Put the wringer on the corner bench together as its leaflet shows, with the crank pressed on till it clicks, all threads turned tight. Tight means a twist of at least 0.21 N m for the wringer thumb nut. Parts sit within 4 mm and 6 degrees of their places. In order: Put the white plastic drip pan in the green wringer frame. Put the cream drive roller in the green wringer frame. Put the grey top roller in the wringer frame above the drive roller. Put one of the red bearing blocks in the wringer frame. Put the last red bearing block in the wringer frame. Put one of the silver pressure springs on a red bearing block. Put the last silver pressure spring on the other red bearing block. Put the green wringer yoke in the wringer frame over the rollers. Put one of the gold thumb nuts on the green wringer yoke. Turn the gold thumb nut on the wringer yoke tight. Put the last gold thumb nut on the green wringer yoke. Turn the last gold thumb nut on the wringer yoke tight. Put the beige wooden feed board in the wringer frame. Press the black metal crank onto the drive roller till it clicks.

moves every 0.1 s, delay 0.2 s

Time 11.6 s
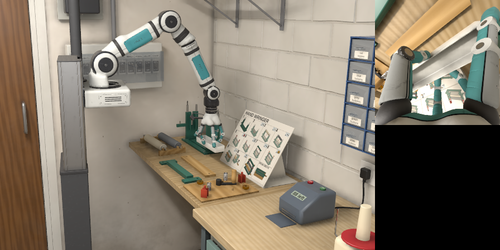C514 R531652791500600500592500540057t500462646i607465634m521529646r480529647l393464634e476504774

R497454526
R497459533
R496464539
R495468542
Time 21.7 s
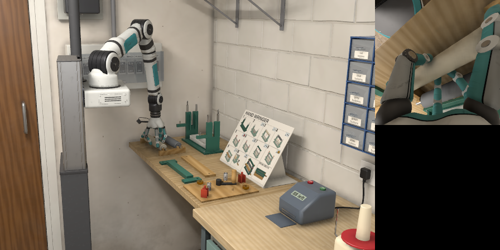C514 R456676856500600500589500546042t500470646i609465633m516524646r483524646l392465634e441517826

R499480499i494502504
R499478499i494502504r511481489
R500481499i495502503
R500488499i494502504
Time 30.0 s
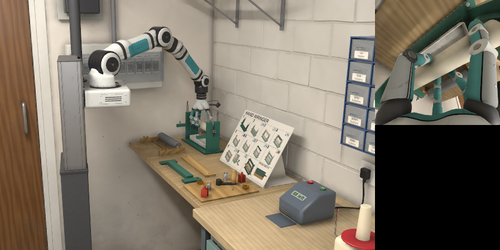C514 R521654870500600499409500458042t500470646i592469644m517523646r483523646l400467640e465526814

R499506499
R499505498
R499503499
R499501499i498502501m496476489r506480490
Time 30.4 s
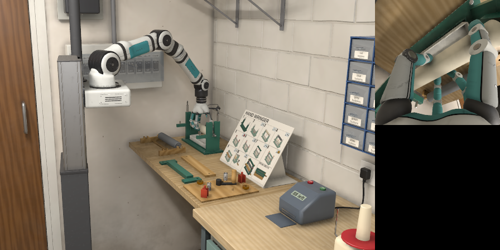C514 R521659870500600499409500458042t500470646i592469644m517523646r483523646l400467640e465530815

R499499499
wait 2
R499500498t500514494i499501501m496489495r503490496
Rt500500501i500500501m500499500r500499500l501500500
Rt500499500i499500500m501500500r499500500l501500500
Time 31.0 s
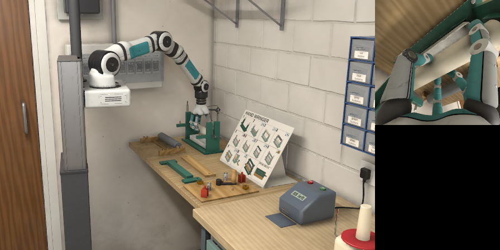C514 R521660870501600499409500458042t500470646i592468644m517523646r483523646l400467640e466531815

Ri500501500m501500500r499500500l499500500
Rt500500499i499501500m501500500r499500500l500501501
Rt500499500i500501500m501500500r499501500l501501501
Rt500495500i501500499m504504500r497504500l499500500
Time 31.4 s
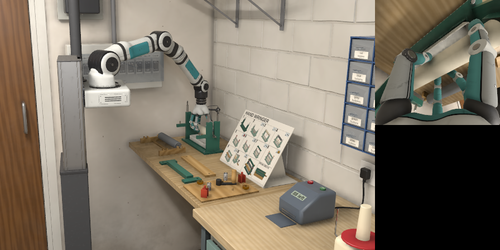C514 R521660870501600499409500458046t500468647i592468644m517525647r483525646l400466640e466531815

R499499499t500493500i512498493m507507500r495506500l498500498
Rt500495500l489498492
Rt500499500i516497490m503503500
Ri512497491r499501500l485497487
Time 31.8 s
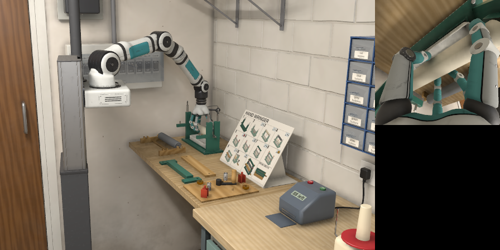C514 R521661870501600499409500458054t500464646i594467642m520528647r480528646l401467640e466531815

Rm499499500l492498493
R500493499l496499496
R500483499i502499498l496498496
R499472499t500498500m501502500r499501500
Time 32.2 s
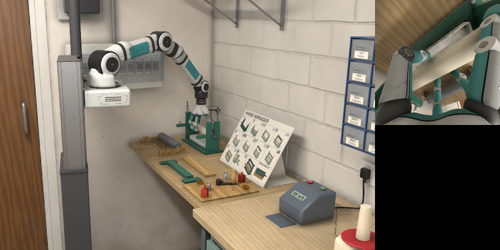C514 R521661870501600499409500458060t500462646i611464631m523531647r478531646l390465632e466531815

R499462499m501502500l498499498
R498455498t500498500l497499497
R496450497
R488452493
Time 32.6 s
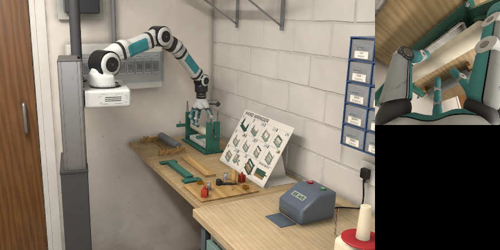C514 R521650870501600499409500458062t500461646i612463630m523532647r477531646l389464631e464523813

R476459488500499500500
R465472482500498501500
R458489478
R455503476500499501500
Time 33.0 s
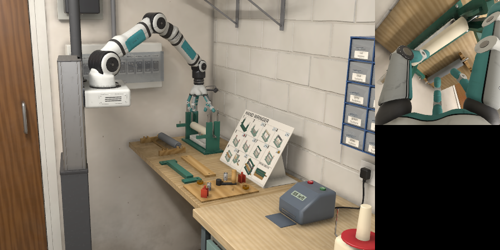C514 R516630867501600499409501458063t500460647i612463629m523532647r477532646l389464631e458506808

R454511476500498500500
R457518480500498500500
R460526487500498501500
R466534497
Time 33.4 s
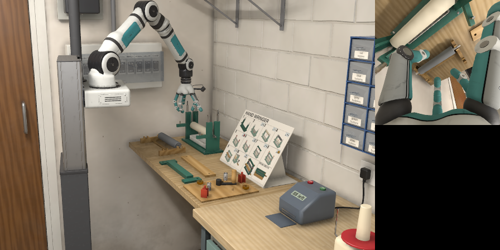C514 R496629858501600500410501455063t500460647i612463629m523532647r477532646l388464630e449494803

R472540506
R479541513
R484538515
R487533515
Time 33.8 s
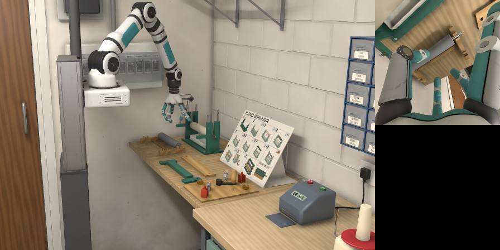C514 R481644856500600499411500454063t500460646i612463629m524532647r477532646l388464630e447498809

R491528513
R493522511
R495516508
R497509505
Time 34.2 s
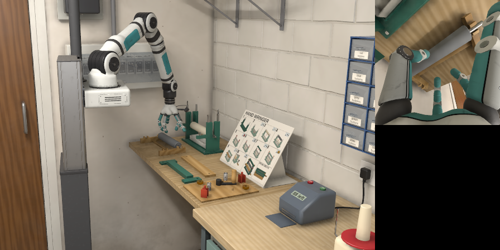C514 R476660863500600499411500454063t500460646i612463629m524532647r477532646l388464630e447510819

hold
R499499499
hold
hold
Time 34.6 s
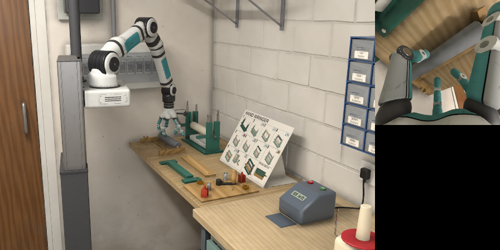C514 R474665866500600499411500454063t500460646i612463629m524532647r477532646l388464630e447514822

R500507499
R500515499
R499519499
R499519500501499500500
R499515499
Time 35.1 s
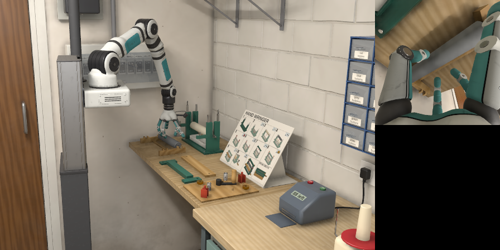C514 R474669866500600499411500454063t500460646i612463629m524532647r477532646l388464630e448517823

R500510498
hold
R499501499
hold
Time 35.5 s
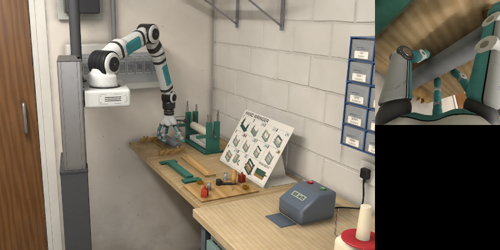C514 R474676866500600500412500453063t500460646i612463629m524532647r477532646l388464630e449523825

Rt500503500m498497500r502498500l499500499
Rt500505500m497496500r503496500
Rm497496500
Rt500505500m497496500r503496500
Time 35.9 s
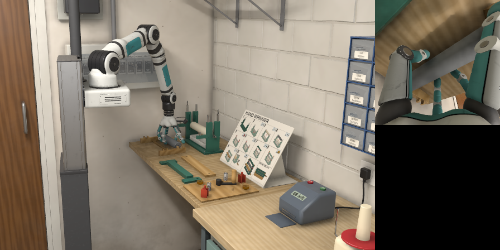C514 R474676866500600500412500453063t500461646i612463629m523532647r477532646l389464631e449523825

Rt500505500m497496500r503496500
Rt500505500m497496500r503496500
Rt500505500m497495500r503496500
Rt500501500m499499500r500499500
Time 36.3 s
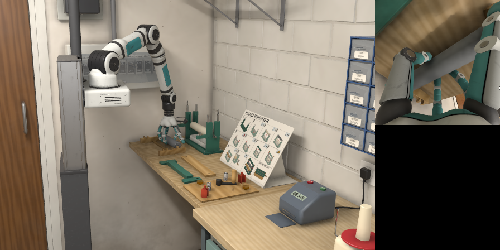C514 R474676866500600500412500453050t500467646i612463629m520527647r480527646l390464632e449523825

Rt500510496i499501501m494492496r505493497l499499499
Rt500520490i496502503m489485491r510486492l502500501
Rt500527485i493502506m486480488r514480488l505501504
Ri494502505l506502505
R499495499i494502505m488480489l506502505
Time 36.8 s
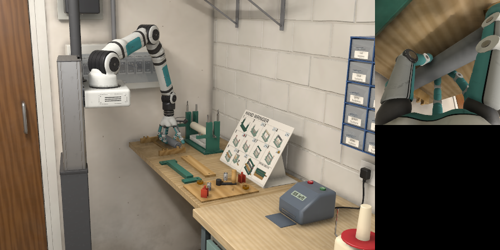C514 R474677866500600500412500453043t500470646i610465632m517524646r483524646l391464632e449524825

R499491499i494502505l506502505
R500486499i494502504l506502504
R500481499i494502504m489480489l505502503
R500478499
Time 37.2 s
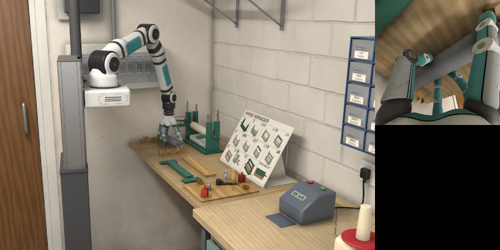C514 R474675866500600500412500453042t500471646i603467638m516524646r484524646l397466638e449523825

R499481499i494502503r511481489l504502503
R499487499i494502503r510480490l506502503
hold
Ri494502503l503501502
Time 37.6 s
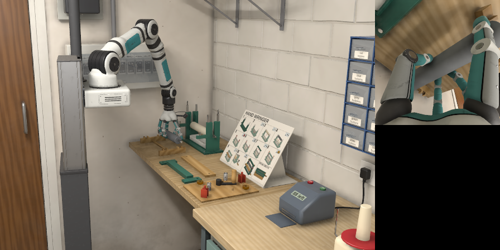C514 R474668866500600500412500453042t500471646i596468641m516524646r484524646l402468641e448517823

Rm490480489r510480489l504502502
hold
R496493497l502502501
R489487494m490479489l503502502
R484478492
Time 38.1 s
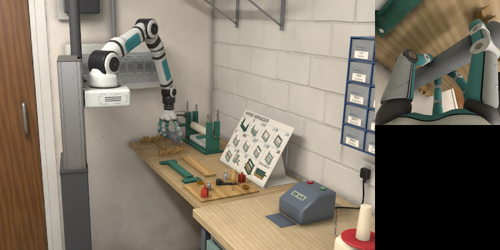C514 R474668866500600500412500453042t500471646i592469643m516524646r484524646l407468643e448516822

R483468490
R492459492
R508455497500501500500r509479489l502502501
R524455502
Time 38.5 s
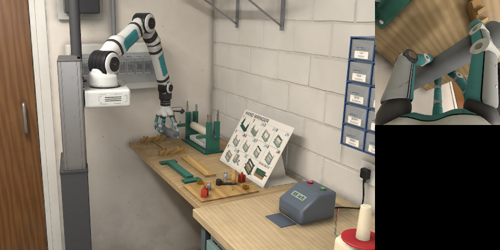C514 R469659863500600500412500453042t500471646i592469643m516524646r484524646l407468644e443507819

R533459506
R538463508500501500500
R538464508500502500500m491479489l503503502
R537463508
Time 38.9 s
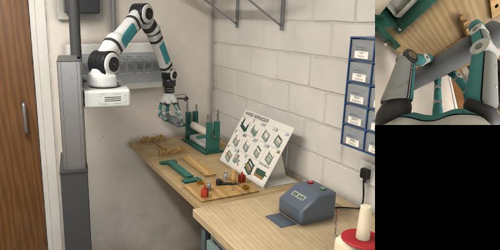C514 R477641864500600501411500454042t500471646i592469643m516524646r484524646l407468643e443497811

R538464507500501500500
R538464506
R538464505500501500500
R539464503i497503502r508478489l502502501
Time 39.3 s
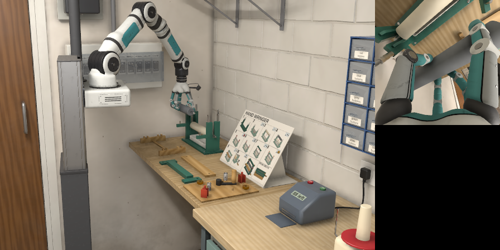C514 R495626868499600500410500456042t500471646i592468643m517524646r484524646l408468644e447496807

R540465500500501499500
R536482498500502499500
R529511497m492478490l503503502
R518533497
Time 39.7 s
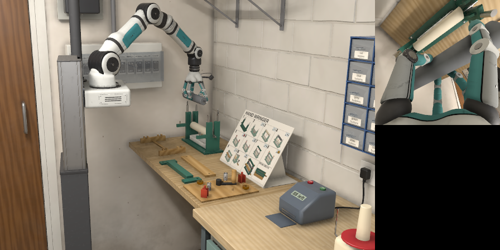C514 R512612870499600500410500457042t500471646i592469644m516524646r483524646l408468643e452498805

R507539498
R500536499
R498530499
R498523498
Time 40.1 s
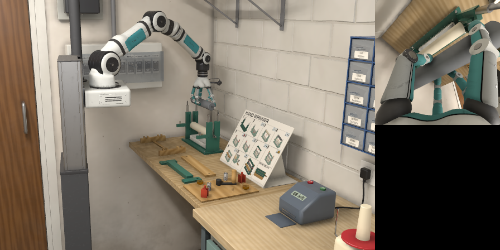C514 R522623870499600500409499458042t500471646i591469644m517524646r483524646l408468644e460508807

R498517498
R499509499
R499501499
Rm493478489r507478489l502503501
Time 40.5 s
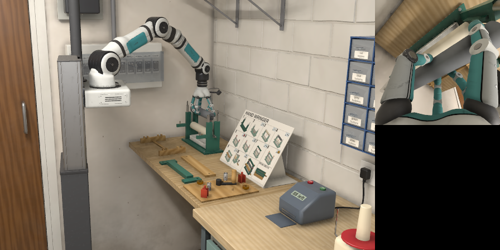C514 R521636870500600500409500458042t500471646i591469644m517524646r483524646l408468644e462514810

R499497498
hold
Rl503503502
R499497498
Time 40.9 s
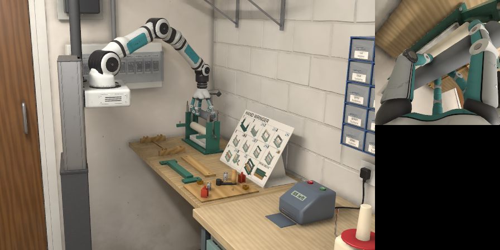C514 R522637870500600500409500458042t500471646i591469644m517524646r483524646l408468643e462515810

R498499498
R498500498501500500500
R499502499
R500505499
R499508499
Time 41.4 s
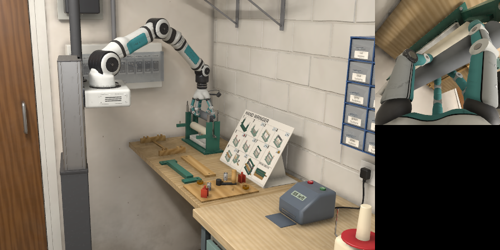C514 R521638870500600501409500458042t500471646i591469644m517524646r483524646l408468644e462515810

R499509498
R499510498
R499510498t500526485m494478489r506478489
R499508499
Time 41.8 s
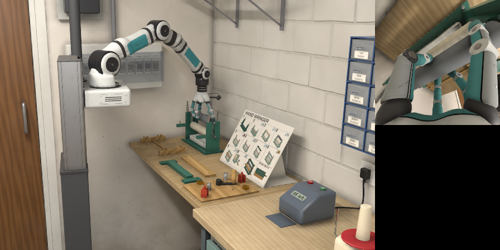C514 R521643870500600501409500458042t500471646i591469644m517524646r483524646l408468644e463518811

R499506499
R499504499
R499503499
R499501499
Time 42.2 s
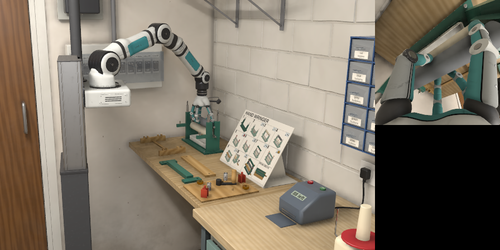C514 R521648870500600501409500458042t500471646i591469644m517524646r483524646l408468644e464522812

hold
hold
hold
R499499498t500521490i498502501m496483493r507485493l502502501
Rt500507497i499501500m499494498r501494498l501501500
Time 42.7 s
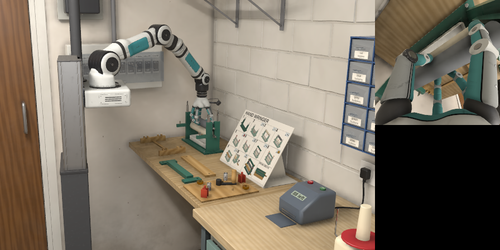C514 R521650870500600501409500458043t500471646i591469644m517524646r483524646l408468643e465523812

Rt500499500i500500501m501500500r499500500l500500501
Ri500500501r499500500l500500501
Ri500501500m501500500r499500500l500501500
Rt500500499i499501500m501500500r499500500l499500499
Rt500498500m502502500r498502500
Rt500493500i505499497m505506500r495505500l495500497
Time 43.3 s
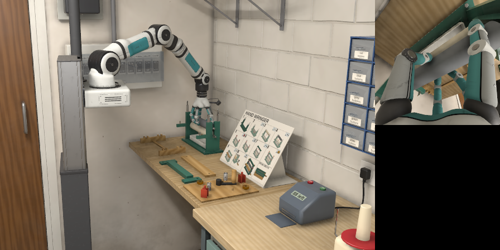C514 R521650870500600501409500458046t500468646i592468644m517526647r482526646l407467644e465523812

Rt500493500i512498493m506506499r495506499l489499493
R499499499t500496500i513498492m504504500r497504500l486498490
R499497499i514497490m501501500l487497491
R499489499i511497492l491498493
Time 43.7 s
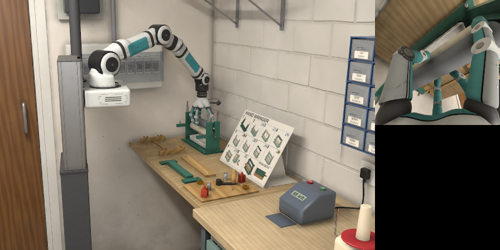C514 R521650869500600501409500458059t500462646i598467640m522531646r478530646l401467639e465523812

R499478499i509497493m499499500r500499500l493498495
R499466499t500504500m497496500r502496500
R499457498t500507500m496494500r504494500
R499451494500501500500t500509500m497496500r506492500
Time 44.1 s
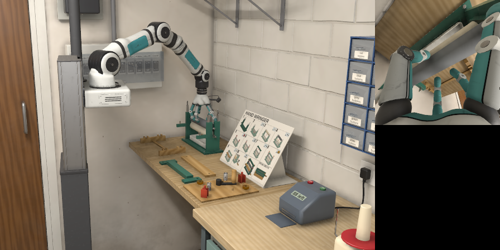C514 R521643870500600501409500458060t500462646i612463630m522531646r477531646l389464630e464520812

R498450488499504501500t500504500m497496500r503497500
R496458475499509501500t500504500m497496500r503497500
R494469462500513500500t500505498i499500501m496494498r503496498l502500501
R492482452500516500500t500500501i500501500m500499500r500499500l500499500
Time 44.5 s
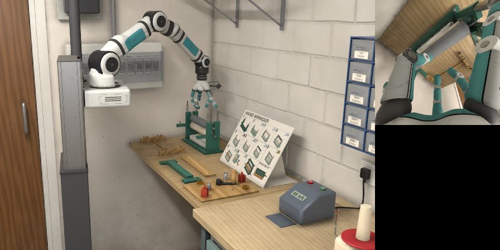C514 R521623866500600501407500463045t500470646i613463629m518526647r482524646l387463629e460507806

R492493449500518500500t500502499m499498499r501498499l499500500
R492500448500518501500t500510496i498501502m495493497r505493497l503501503
R492501448499518501500t500501500i501499498m499500500r501500500l500501500
R492501448499518500500t500506498i500499500m496495498r503496498l503501503
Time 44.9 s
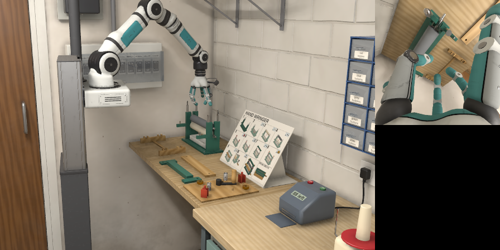C514 R518617845500600501401500487039t500473646i611465631m516522646r484522646l387463629e455492795

R491501448499518500500t500494503i504498496m503504502r497504502l498499498
R491501447499518500500i504499496
R492501447500518500500i503499497
R493501448500518500500
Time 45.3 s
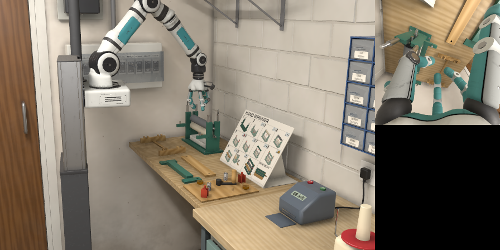C514 R514618822500600501401500516033t500476645i611464631m514520645r485520645l388464630e453485784

R494501448499518500500i502499498
R494501448499518500500
R494502448499518500500
R496503448500518500500i501500499
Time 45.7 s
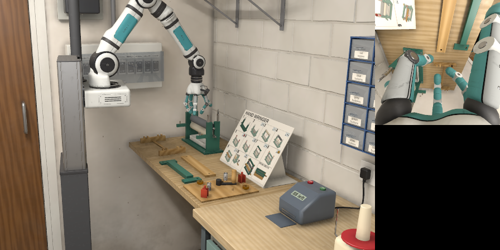C514 R512619799500600501410500543039t500473647i611464630m516522646r484523646l389464631e450479774

R497503448500518501500
R498503448499518500500
R498504448499518500500
R499504449499518500500
